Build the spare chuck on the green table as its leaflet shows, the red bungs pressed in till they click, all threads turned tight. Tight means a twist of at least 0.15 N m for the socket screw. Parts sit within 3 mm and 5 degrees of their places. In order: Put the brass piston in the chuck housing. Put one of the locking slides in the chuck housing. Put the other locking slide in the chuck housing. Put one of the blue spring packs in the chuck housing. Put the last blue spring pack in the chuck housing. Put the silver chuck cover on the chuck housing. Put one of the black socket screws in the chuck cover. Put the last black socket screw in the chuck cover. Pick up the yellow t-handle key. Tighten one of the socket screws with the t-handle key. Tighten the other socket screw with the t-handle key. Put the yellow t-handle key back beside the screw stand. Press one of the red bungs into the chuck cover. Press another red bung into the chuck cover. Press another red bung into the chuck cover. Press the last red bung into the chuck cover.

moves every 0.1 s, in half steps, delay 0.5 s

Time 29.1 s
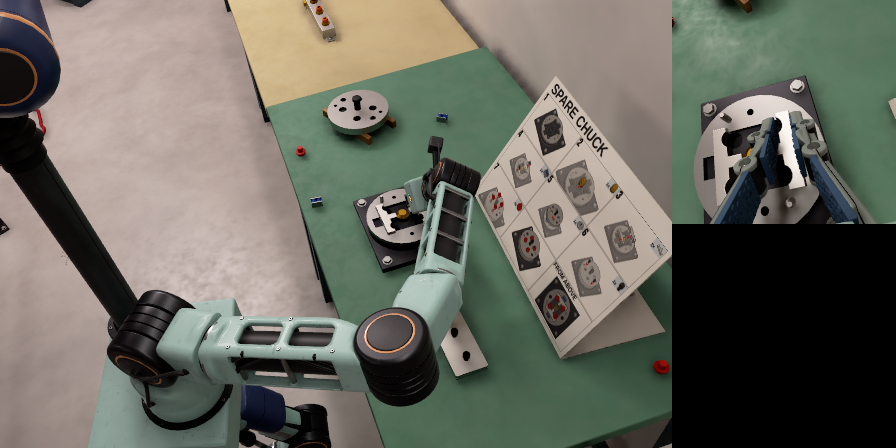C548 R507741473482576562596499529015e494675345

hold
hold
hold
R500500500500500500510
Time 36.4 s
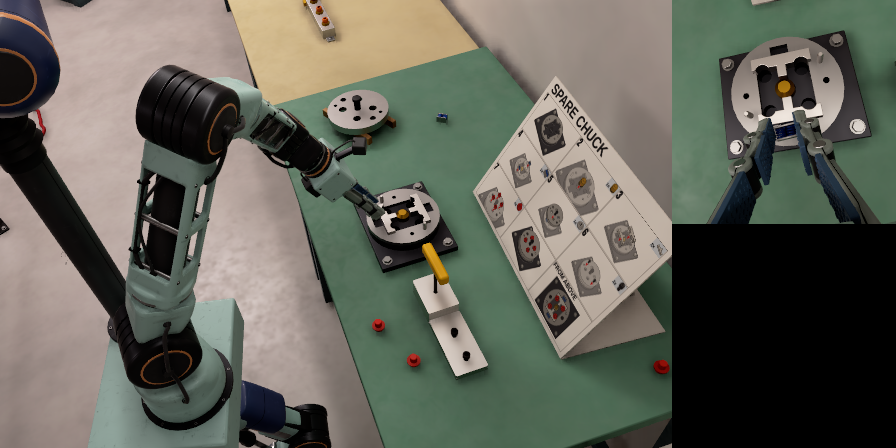C548 R485735463547587517534500406022e441611390

hold
R500504500500502500500
R500510500
R500512500
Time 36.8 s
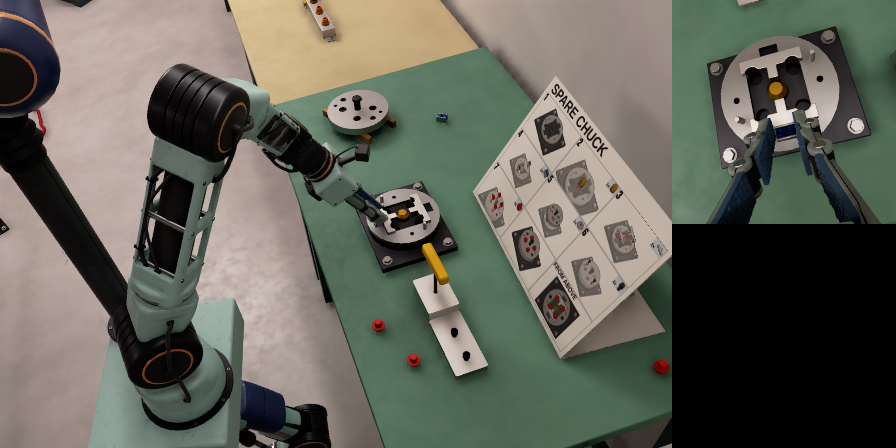C548 R485738462548587515530500405022e443613392

R500510500
R500510500
R500510500
R500510500
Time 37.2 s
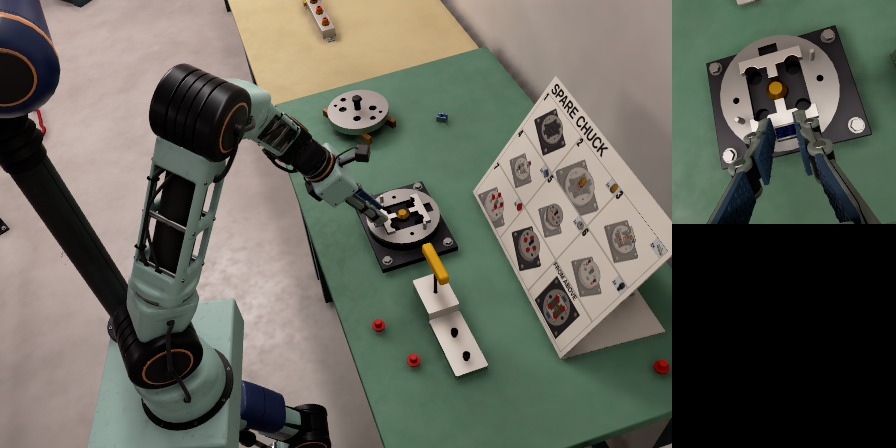C548 R486738462548587514529500404022e443613392

R500510500
R500500500
hold
hold
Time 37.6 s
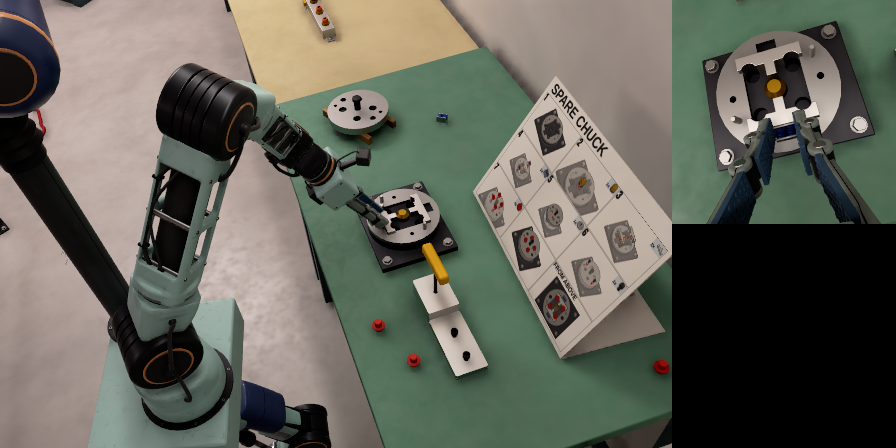C548 R486741462548587514529500404022e445614394

hold
hold
hold
R500500500500500500510
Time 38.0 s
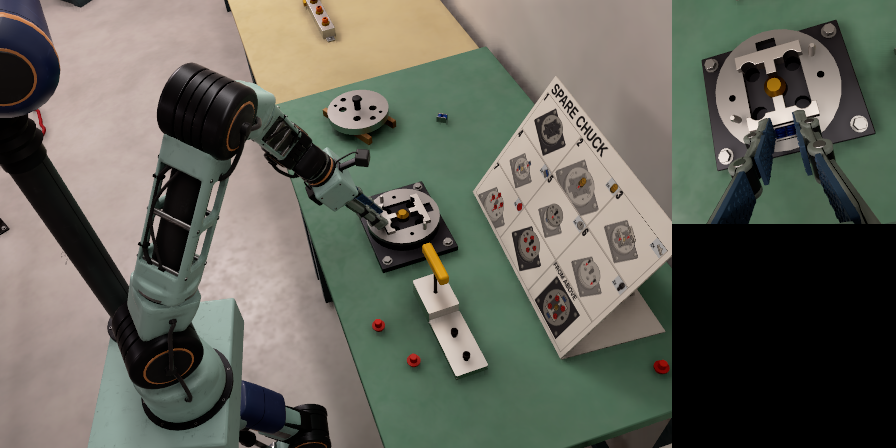C548 R486741462548587514529500404022e445615394

hold
hold
hold
hold
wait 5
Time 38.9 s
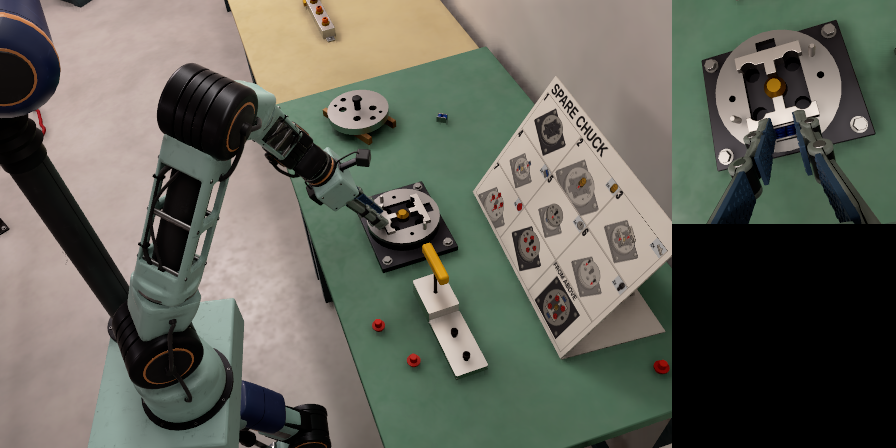C548 R486741462548587514529500404024e445615394

R500480500
R500460500
R500452500
R500460500
R499478502
hold
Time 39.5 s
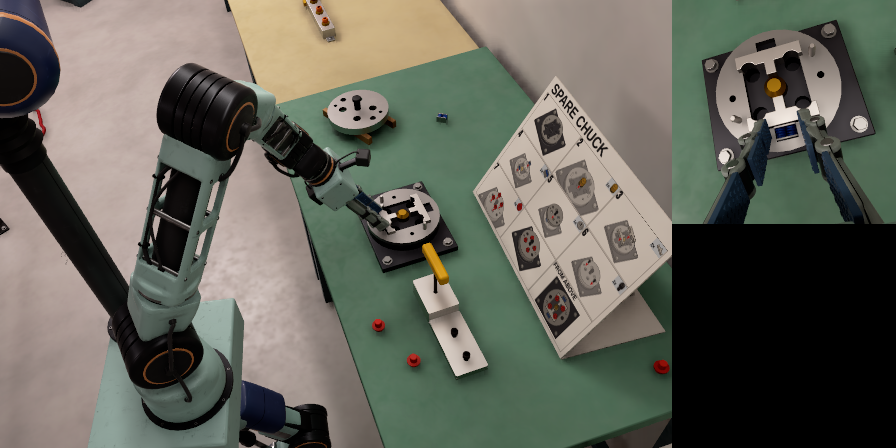C548 R486740462548587514529500404033e445614394

R502500501
R500500500
hold
B498504500
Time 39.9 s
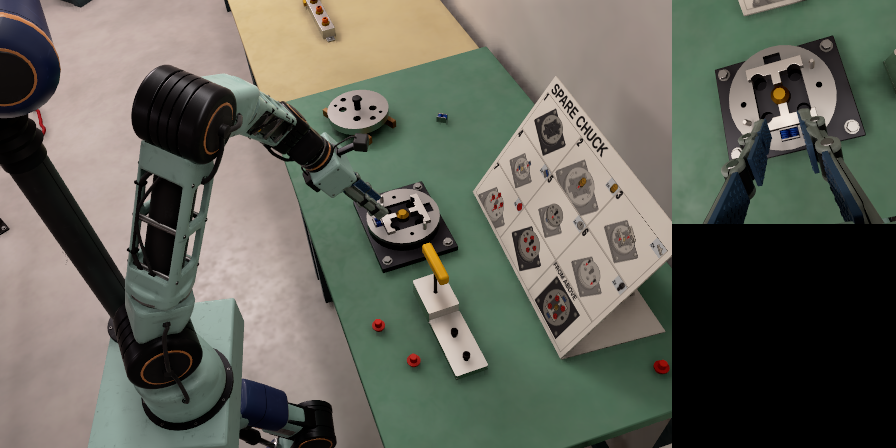C548 R485731462548587514529500404033e440611389

B493511500
B489519500
B485525500
B483529501
B481531501
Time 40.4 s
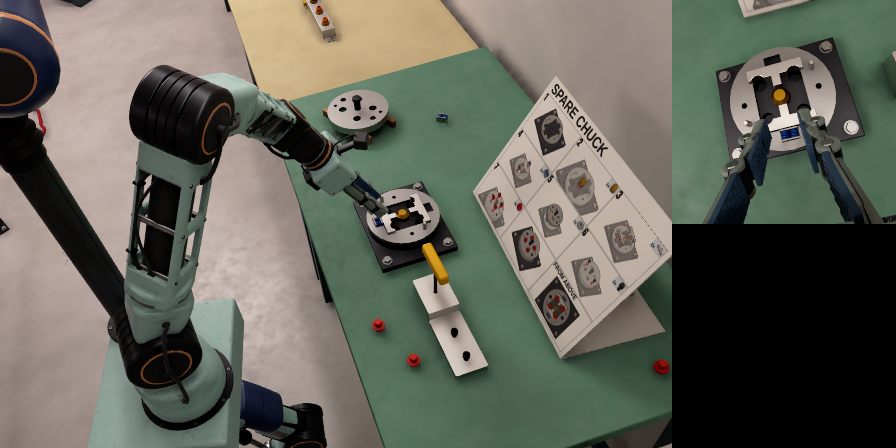C548 R486731462548587514529500404033e439611389

B481531500
B482530500
B485525500
B488520501
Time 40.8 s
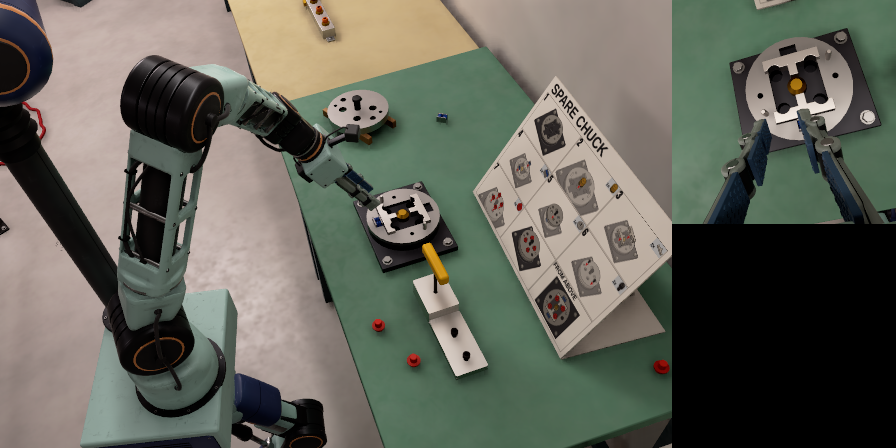C548 R481731469548587514529500404033e434611396

B492513500
B497507500
hold
hold
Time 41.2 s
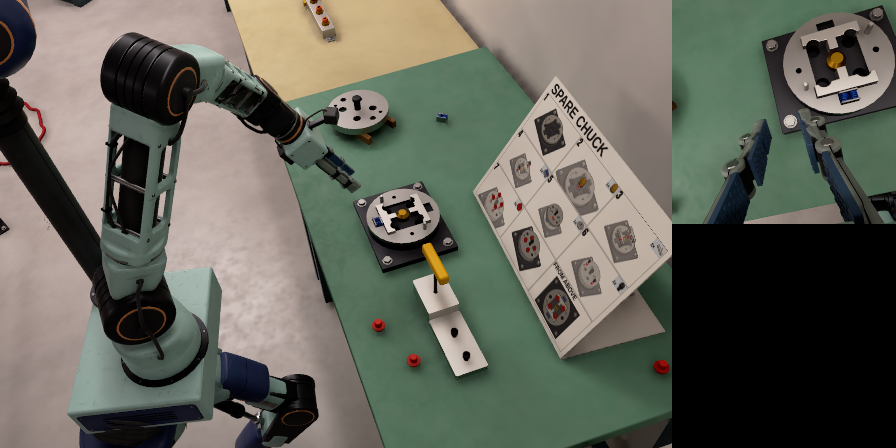C548 R472731481548587514529500404033e425611409

hold
hold
hold
R515500513500496500500
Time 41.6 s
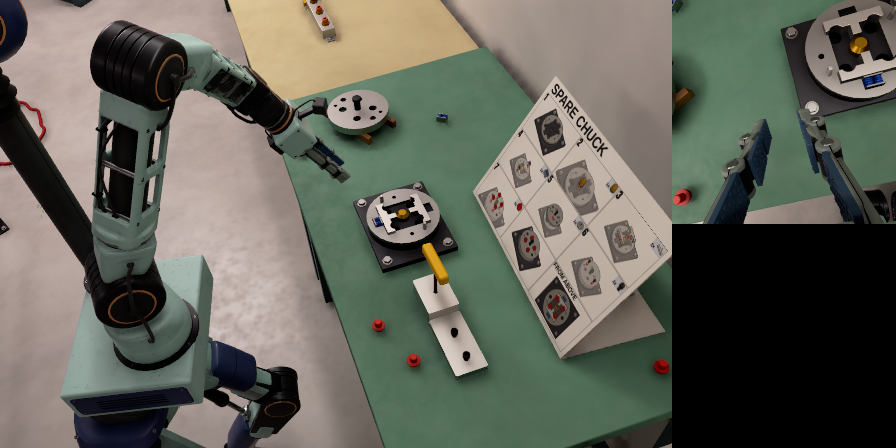C548 R467731489548587514529500404033e421611415

R532500530501488498505
R553502549501480498500
R566502562501474498508
R572502568501470498500
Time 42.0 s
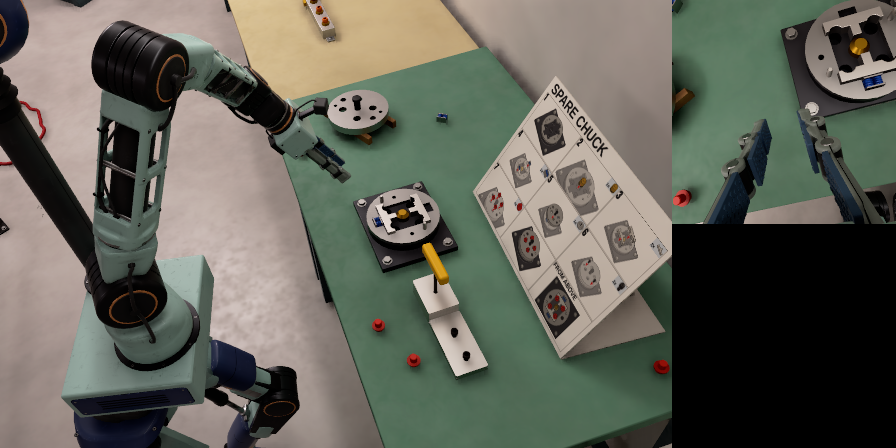C548 R467731489548587514529500404033e421611415

R574502569503466497504
R573500566503464497500
R570500563503466497504
R570500563504466495500
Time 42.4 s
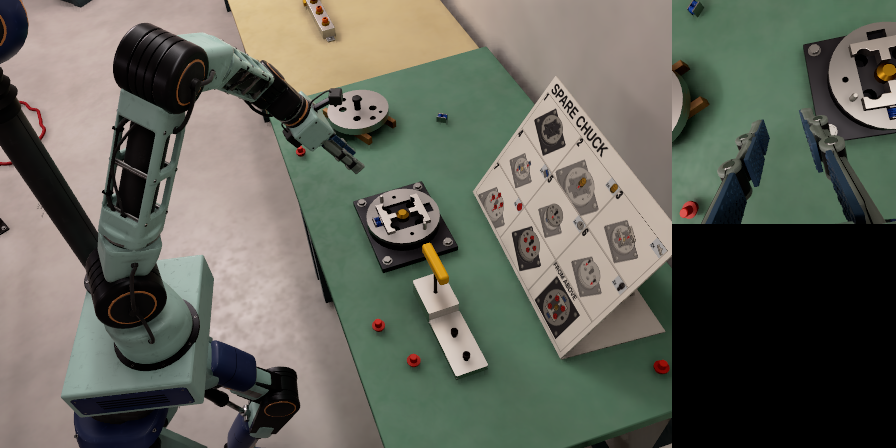C548 R476731497546586520540499408039e427613417

R569502565506464496500
R567504564505464497500
R571504565505466497500
R572506568505466497500
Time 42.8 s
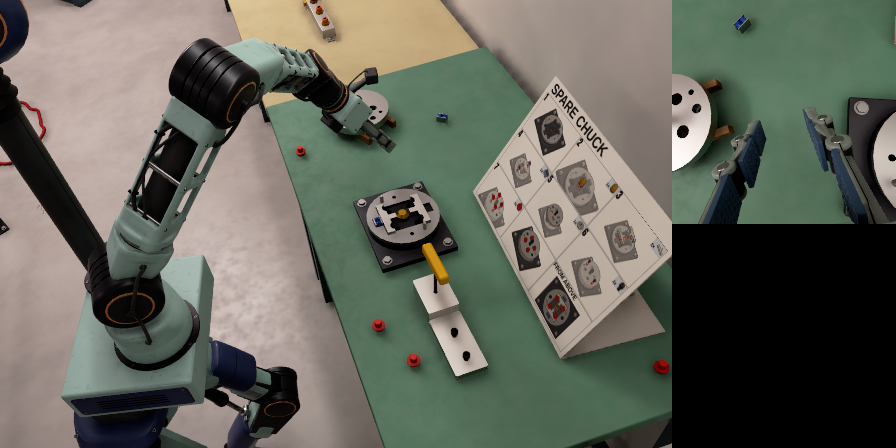C548 R490732510542586530559499419046e441622419

R575512567503466497500
R570520563503472497500
R558526555505478497500
R535528535505484497500
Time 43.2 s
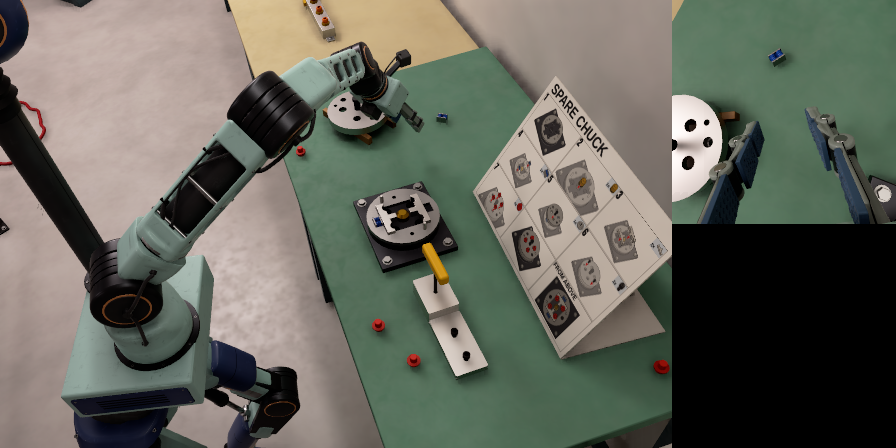C548 R506733526532585542580500440050e457637419

R518528516503492499500
R506514506
R501504503501500498500
hold
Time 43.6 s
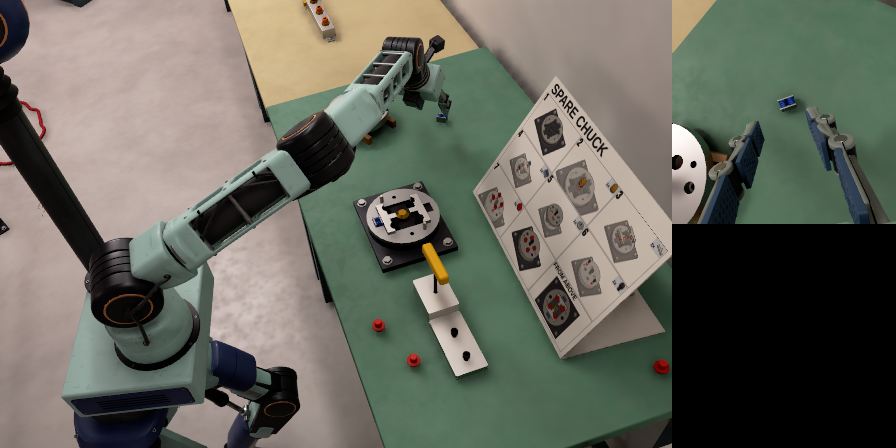C548 R521736540522584550592500460050e468661425

hold
R501506511500500500492
R503514522
R506528527
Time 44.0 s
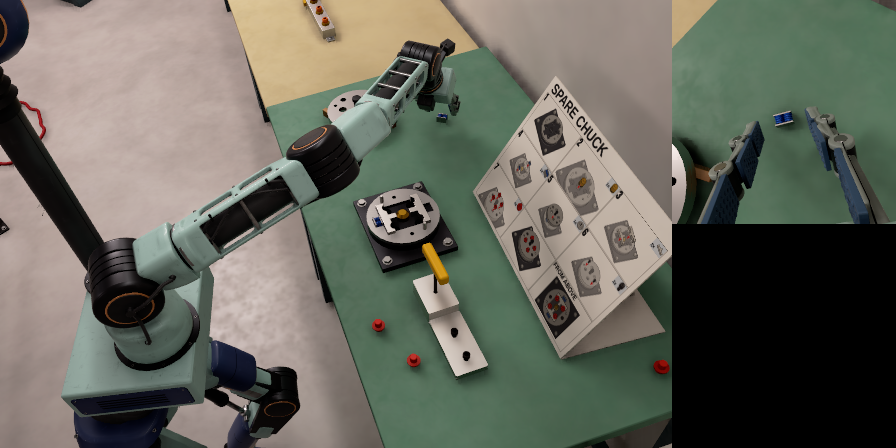C548 R525741544519583552594500465050e470671430

R507534523
R503530516
R499524508
R502514501501500498500
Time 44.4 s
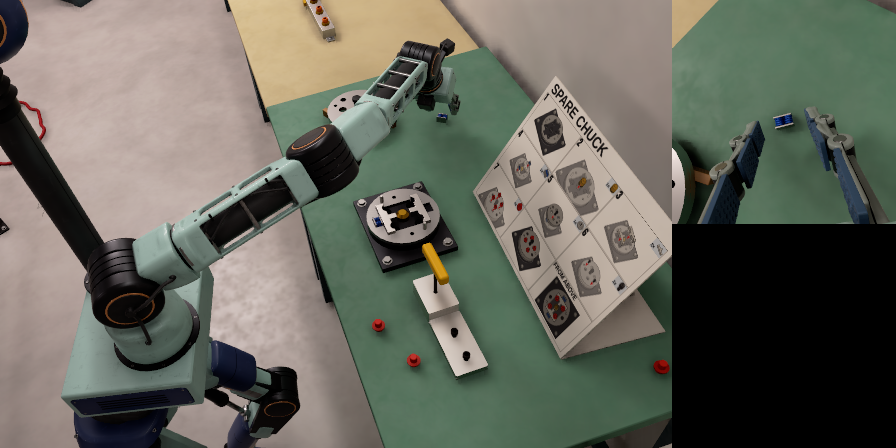C548 R525741545519583552594500466045e470672431

hold
hold
hold
R500500500500500500460
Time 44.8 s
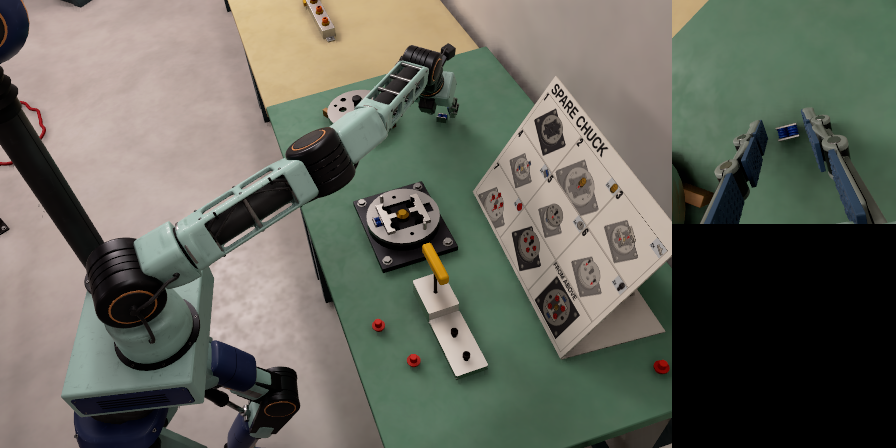C548 R526747550519583552594500466042e468679438

R500500500500500500460
R500500500500500500460
R500500500500500500466
hold
hold
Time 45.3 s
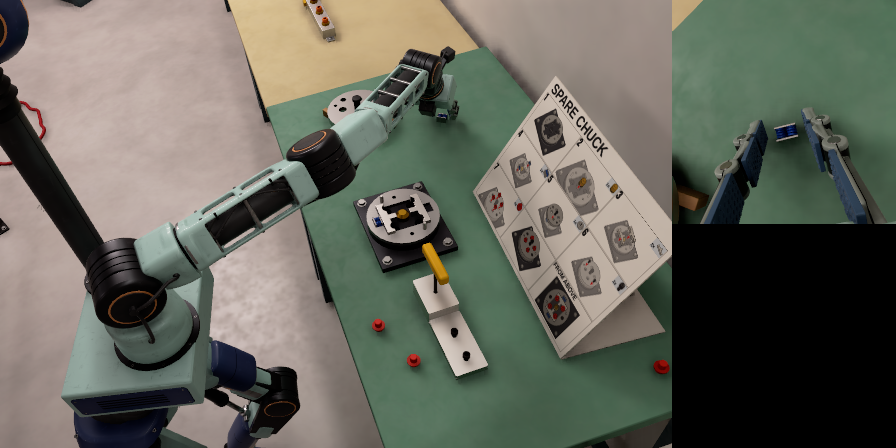C548 R526749550520583552594500466042e468680438

hold
hold
R499484497
R498470493500502500500
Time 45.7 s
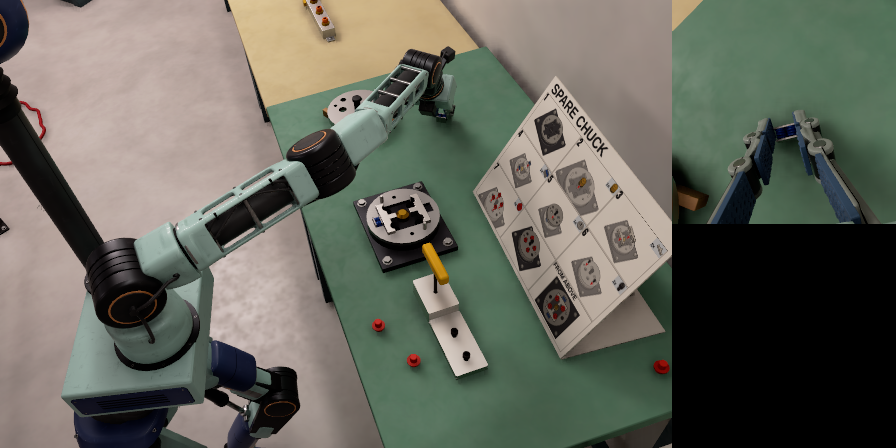C548 R526749550520583552594499466023e468680438

R494464473500508500500
R489468450500516500500
R484470425502522501500
R481474412499526502500
R480480405499530504500
R480484405499534504500
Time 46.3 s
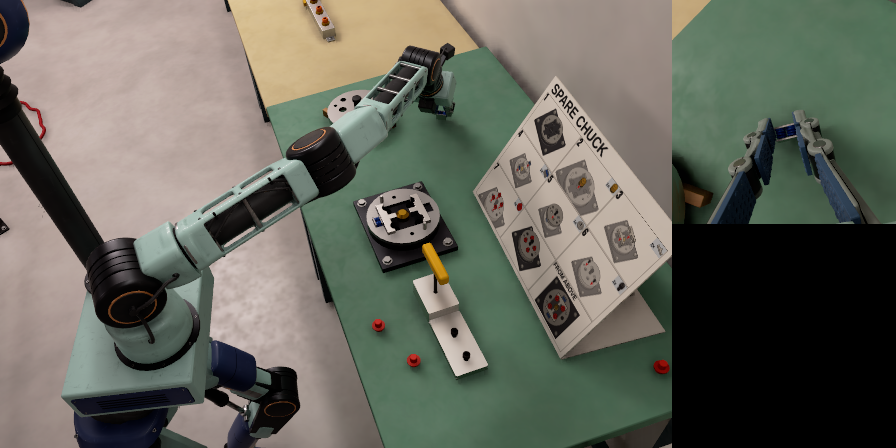C548 R526747550520583552594499466022e468677437

R481486410497534501500
R480486413497532501500
R480488413497532501500
R481488412497534501500
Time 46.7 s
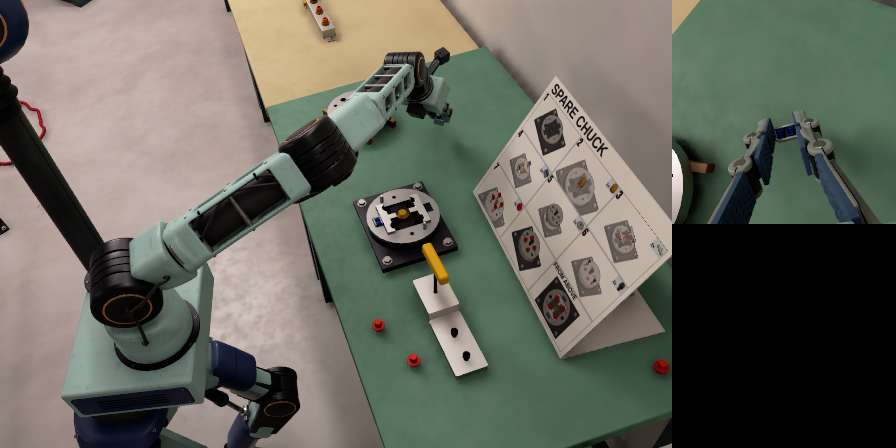C548 R524740537528582550588499453022e469658421

R480488413497534501500
R481492412497534501500
R482494408499532502500
R480498405499532502500
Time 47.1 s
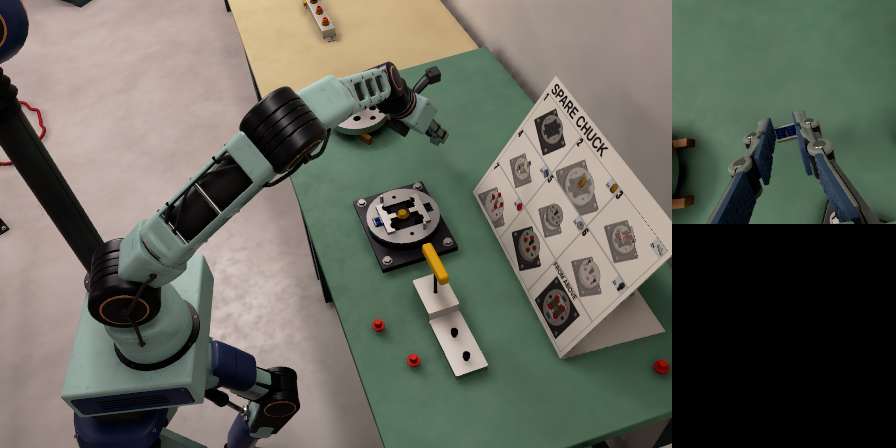C548 R520736516539582542574500432022e459638413

R482504412497528501500
R484512427497522501500
R490520455497514501500
R496524480498508499500
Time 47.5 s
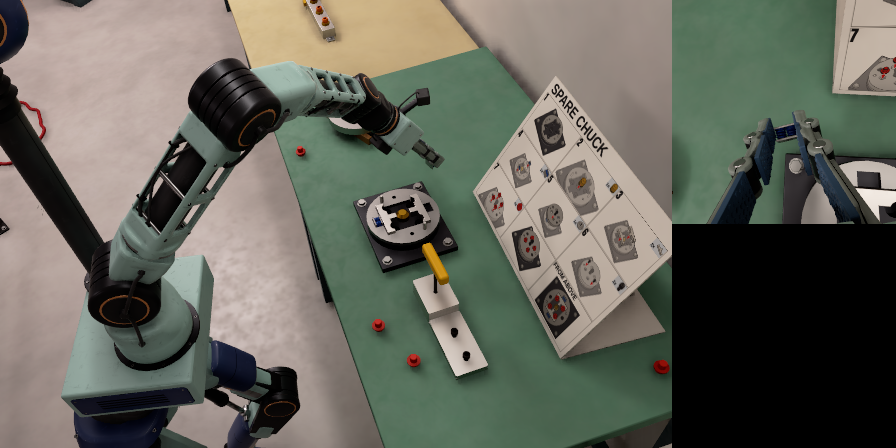C548 R516734495548582530554500416022e447624410

R499518496
hold
hold
hold
